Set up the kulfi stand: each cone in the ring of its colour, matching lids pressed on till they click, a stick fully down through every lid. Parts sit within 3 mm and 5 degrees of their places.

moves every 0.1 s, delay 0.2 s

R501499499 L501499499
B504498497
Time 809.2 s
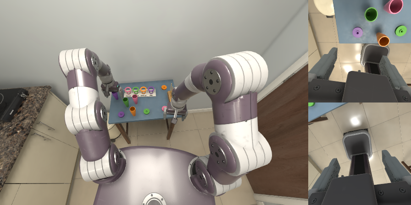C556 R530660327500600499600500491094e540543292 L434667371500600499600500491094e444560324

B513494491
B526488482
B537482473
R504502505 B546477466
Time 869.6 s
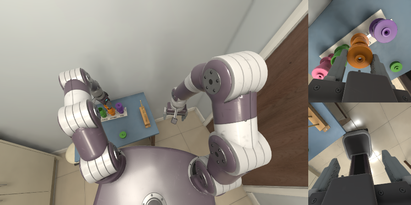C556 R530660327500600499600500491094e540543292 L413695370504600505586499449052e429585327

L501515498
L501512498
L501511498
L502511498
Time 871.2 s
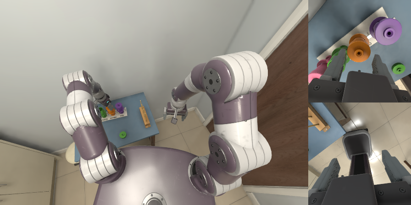C556 R530660327500600499600500491094e541543292 L414695368503600503585499447060e430581326

L527511461
L528518462499500501505
L526522462
L525523461
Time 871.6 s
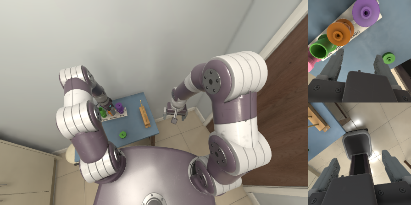C556 R530660327500600499600500491094e540543292 L423696353501600500585499447073e435577324

L525523460
L524523460
L522524462
Re500500499 L519524467e505520509
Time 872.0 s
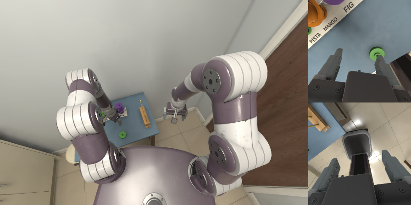C556 R530660327500600499600500491094e540543292 L434706337500600500585500448073e439582323

L513520477
L508515487
L504508494
hold
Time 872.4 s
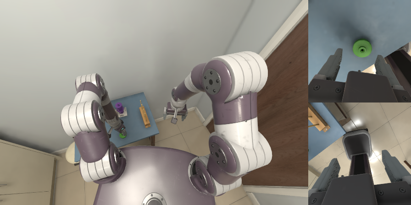C556 R530660327500600499600500491094e540543292 L441716325500600500585500447073e441590326

hold
L500506499500500499500
L501514500
L501520501
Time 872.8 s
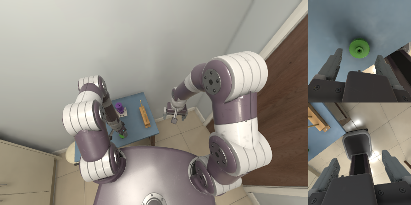C556 R530660327500600499600500491094e540543292 L441717324500600500585500447073e441591327

L501521500
L500516499
L500510499
hold
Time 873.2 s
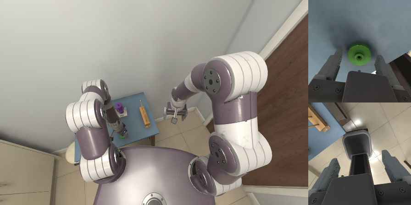C556 R530660327500600499600500491094e540543292 L441726324501600499585499447073e440600328

L501500499
L501499499
L501499499500500500467
hold
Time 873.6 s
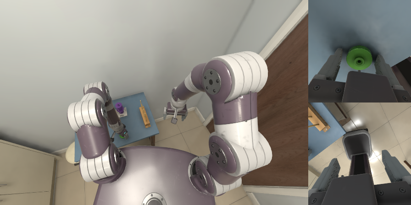C556 R530660327500600499600500491094e540543292 L441728325501600499585499447073e440601328

hold
L500500499
Le499501504
Re499499501 Le498501511
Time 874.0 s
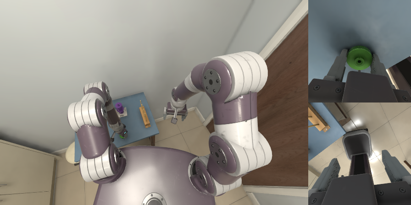C556 R530660327500600499600500491094e540543292 L441728325501600499585499447052e440601328

Le498501515
Le498501514
Re500500499 Le497503515
Re500501499 Le496503518
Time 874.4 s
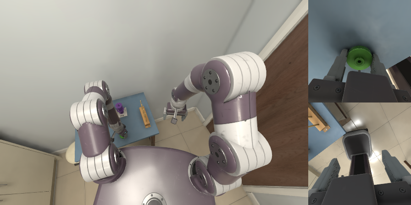C556 R530660327500600499600500491094e540543292 L441729325501600499585499447052e439602332

Le498502514
Re500500499 Le498502510
L500494500
L498485501
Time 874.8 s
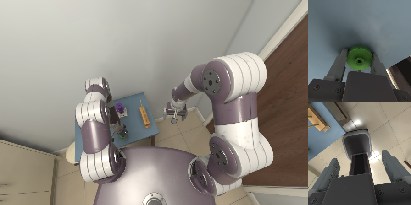C556 R530660327500600499600500491094e540543292 L441728325501600499585499447052e438603338

L491474508
L483467515
L475466523
L470469527
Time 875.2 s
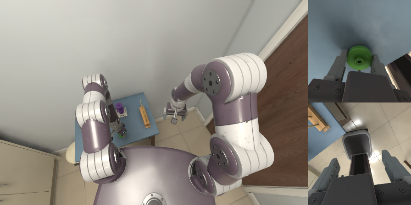C556 R530660327500600499600500491094e540543292 L439721327501600500585499447052e435592336

L472475526
L477483521500500501500
L482487517
L484488516
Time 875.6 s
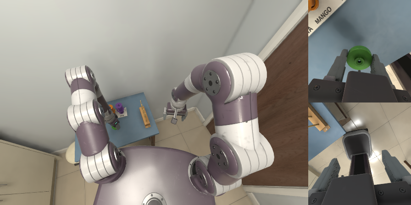C556 R530660327500600499600500491094e541544292 L427709338501600499585499447052e429582332

L479485520
L471481526
L466478530
L464477531
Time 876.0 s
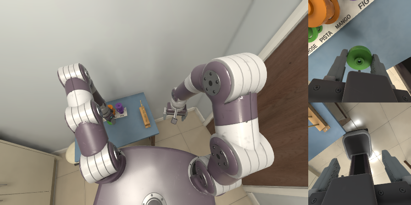C556 R530660327500600499600500491094e540543292 L418704346501600499585499447052e425579329

L465478531
L468479530
L474483524
L482490516
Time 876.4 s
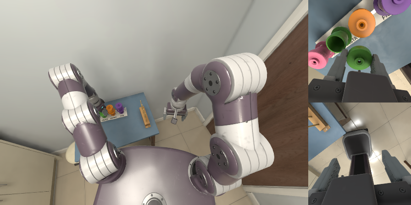C556 R530660327500600499600500491094e541543292 L403695360501600499585498447052e421579328

L490495509
hold
hold
hold
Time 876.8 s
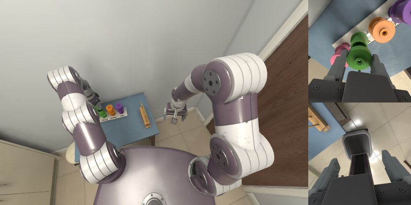C556 R530660327500600499600500491094e541543291 L396691366501600499585499447052e419581328

hold
L501507499
L502516499
L502522499
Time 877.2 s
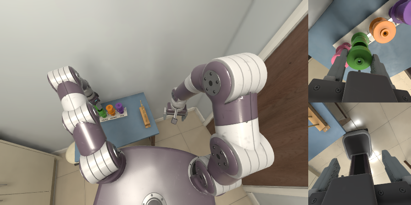C556 R530660327500600499600500491094e541543292 L396692367501600500585499447052e419582328

L502522499
L501519499
L501515499
L501512499
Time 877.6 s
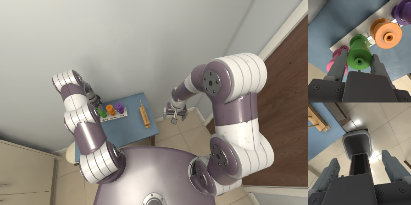C556 R530660327500600499600500491094e541543291 L396701366501600499585499447052e418590330

L501511498
L501511498
hold
hold
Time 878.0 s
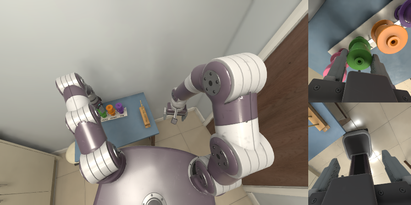C556 R530660327500600499600500491094e540544293 L395704368501600500585500447052e417592332

L501505498499500500510
L501500498499500500508
L500496500
L501493499
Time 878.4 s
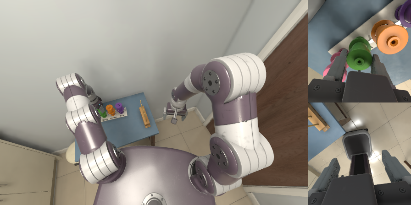C556 R530660327500600499600500491094e540544292 L396705367500600499585499447062e418592331

L502486497
L504478497500499500500
L515471499501495499500
L529468501501490499497
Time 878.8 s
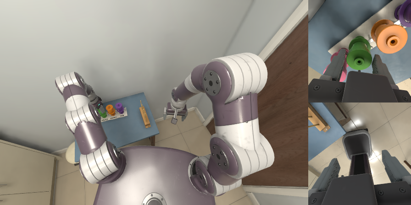C556 R530660327500600499600500491094e541543291 L397701366500600499585499448060e419587330

L542472504502487499500
L552479506502485499489
L556485507502483498500
L557489507503483498489
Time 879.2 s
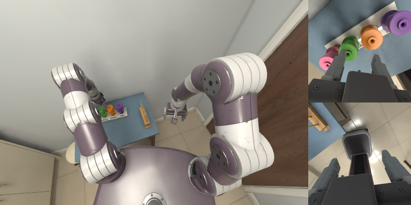C556 R530660327500600499600499491094e541543292 L410689368501600502592500461047e429575329

L557490508503483499500
L557490508503483499491
L557490508503483499500
L557490508503483499500
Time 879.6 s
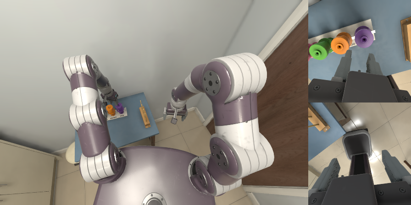C556 R530660327500600499600499491094e540543292 L433685371500600506599501486026e444569330

L557491508503483499500
L557491508503483499500
L555493507503484500500
L551496507503485500500
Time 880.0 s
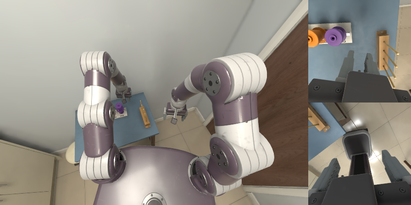C556 R530660327500600499600500491094e540543292 L457681375498599511599501511026e460566330

L538502505502489500500
L523506503502493499500
L510505500
hold
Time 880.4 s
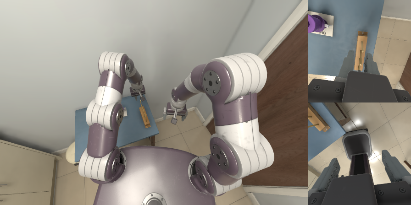C556 R530660327500600499600500491094e540543292 L475681378495599513595501530026e470568330

L500499499500500500500
L500499499
hold
L500501499
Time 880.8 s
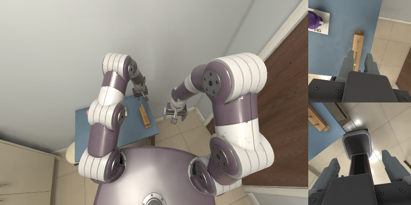C556 R530660327500600499600500491094e540543292 L476682378495599514595500532026e471568330

L498507498
L497515497
L498523498
L499525499
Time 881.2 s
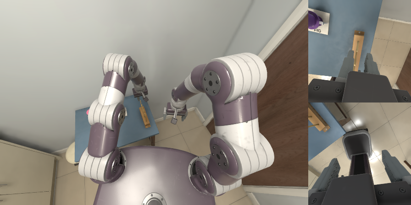C556 R530660327500600499600500491094e540543292 L476684378495599514595500532026e471571331

L500520499
L500513499
hold
hold
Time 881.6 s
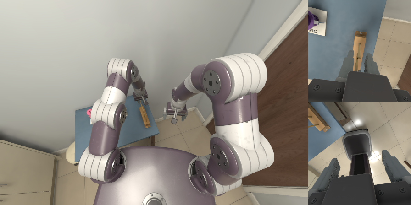C556 R530660327500600499600500491094e540543291 L475694378495599514595500532026e472578334

hold
L500499499501500500474
hold
hold
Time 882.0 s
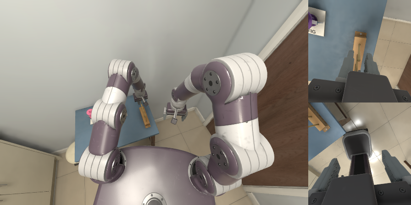C556 R530660327500600499600500491094e540543292 L475694378495599514595500532026e472578335

hold
L500498499
L500490499
L500479499
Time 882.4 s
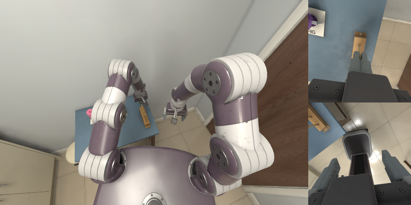C556 R530660327500600499600500491094e540543291 L475694378495599515595500532005e472578335

L499465498
L497455498
L489451497499500500500
L479452495
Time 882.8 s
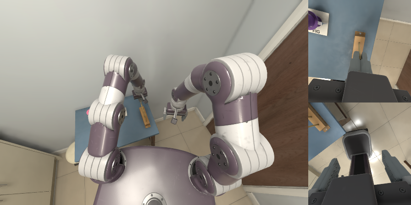C556 R530660327500600499600500491094e540543291 L475681378495599515595500531005e470567329

L467460493
L457470492
L450481491
L447489490
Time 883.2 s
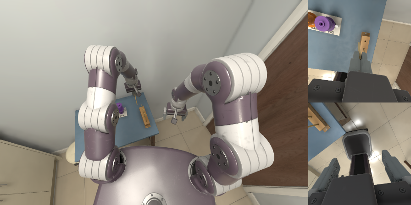C556 R530660327500600499600500491094e540543292 L462664376496599515595499531005e461555321

L446494489
L446496489
L446496489
L446496489
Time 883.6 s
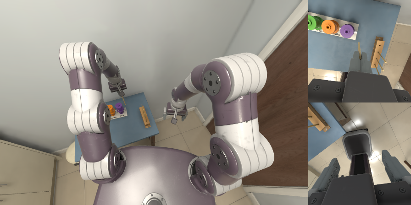C556 R530660327500600499600500491094e540543292 L440661372496599514595499531005e449552318

L446496489
L446497489
L446497489
L446496489
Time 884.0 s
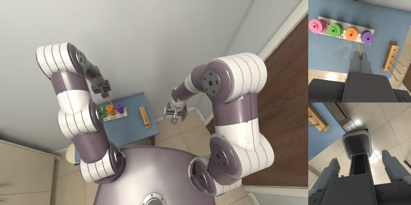C556 R530660327500600499600500491094e541543292 L417660368496599514595499531005e437552315

L446496489
L446497489
L448499490
L453502490
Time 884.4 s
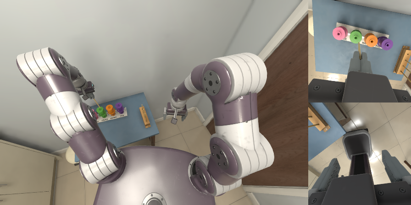C556 R530660327500600499600500491094e541543292 L394658364497599514595499531005e425555312

L467505492
L480507495
L491505497
hold
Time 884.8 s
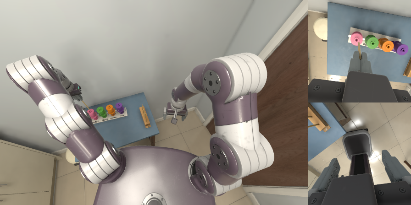C556 R530660327500600499600500491094e541543292 L380660361496599514595499531005e417560311

hold
hold
L501506500
L501514501
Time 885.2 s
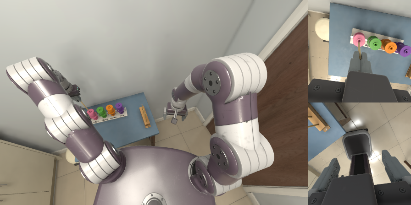C556 R530660327500600499600500491094e541543292 L379661361496599514595500532005e416561311

L501515501
L502514500
L502520499
L502528497
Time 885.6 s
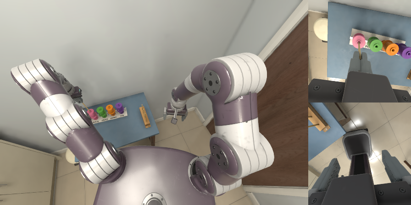C556 R530660327500600499600500491094e541543292 L379667361496599514595499532005e415564313

L501535498
L501539498
L501537498
L501531498
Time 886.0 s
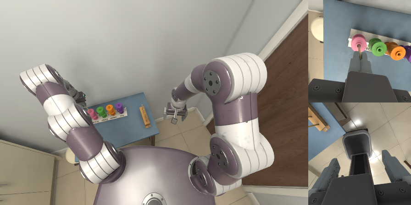C556 R530660327500600499600500491094e541543292 L379682361496599514595499531005e412574318

L501521498
L502512498500500501518
L501504499
hold
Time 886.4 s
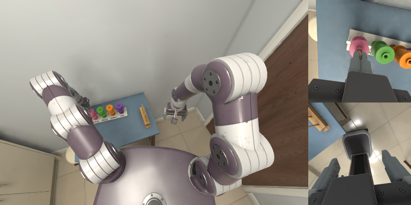C556 R530660327500600499600500491094e541543292 L379693361496599514595500532022e410581320

hold
hold
hold
L501490499501500500500
L501480499
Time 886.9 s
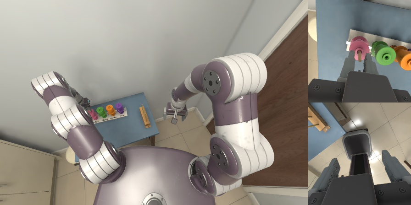C556 R530660327500600499600500491094e541543292 L379693361495599514595500531023e410581320

L503469499
L507463499
L520466500499500499500
L535474501
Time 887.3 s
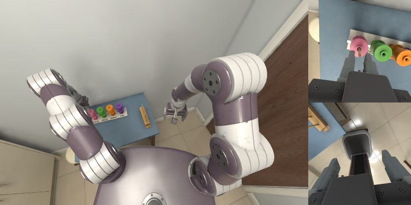C556 R530660327500600499600500491094e541543292 L380684361495599515595500532023e413572317

L546484503498500499500
L551492503497500499500
L554498503
L554501502498500499500
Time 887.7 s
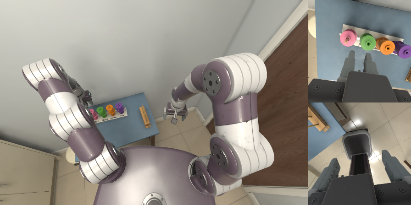C556 R530660327500600499600500491094e541544292 L395674362496599513595500532023e423563318

L554502502498500499500
L554502502497500498503
L554502503
L555503503498500499500
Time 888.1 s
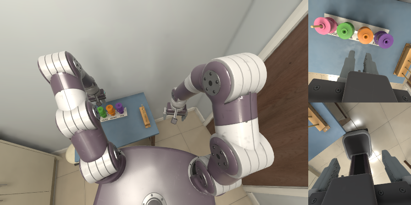C556 R530660327500600499600500491094e541543292 L417675363496599509595500532023e436561321

L555503502498501499500
L554502503498501498500
L554502503498500498500
L554503503498500499500
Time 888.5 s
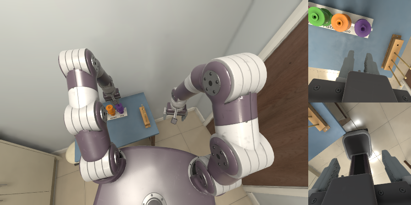C556 R530660327500600499600500491094e540543292 L440676365497600506595501531026e449560324

L554503502498500499500
L553503502498500498500
L551504503498500498500
L546507502498500498500
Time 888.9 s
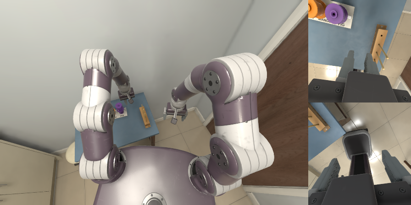C556 R530660327500600499600500491094e540543292 L462677366498600503595501532026e463563326

L533509501
L520510501
L509507500
hold
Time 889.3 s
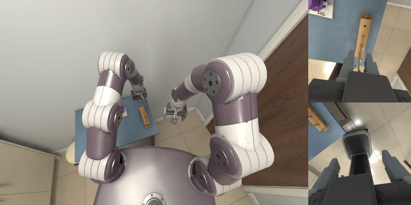C556 R530660327500600499600500491094e540543292 L478681367499600500595500532026e471567328

hold
L500499499500500500500
hold
hold
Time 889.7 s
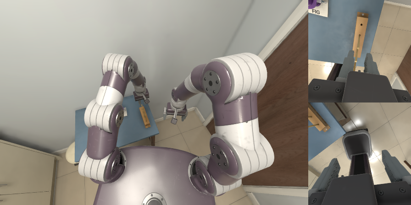C556 R530660327500600499600500491094e540543292 L480682368500600500595500532026e472568328

L498507500
L497516501499500500500
L497523501
L499525500
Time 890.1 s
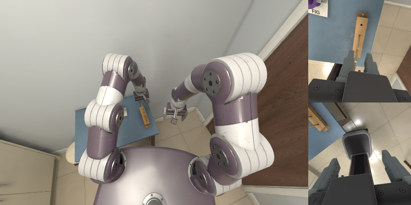C556 R530660327500600499600500491094e540543292 L479684368500600500595500532026e471571330

L500520499
L501512498
L500505498
hold
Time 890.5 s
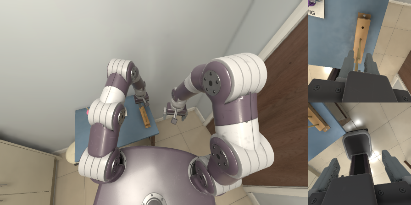C556 R530660327500600499600500491094e540543291 L479694368500600499595500532026e472577333

hold
L500499499500500500475
hold
hold
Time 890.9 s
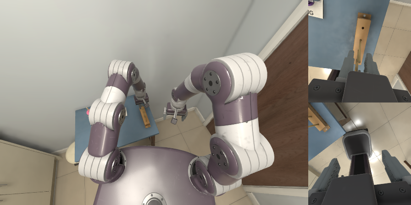C556 R530660327500600499600500491094e540543292 L479695368500600499595500532023e472578334

L500499499
L500497499
L500490499
L499480499
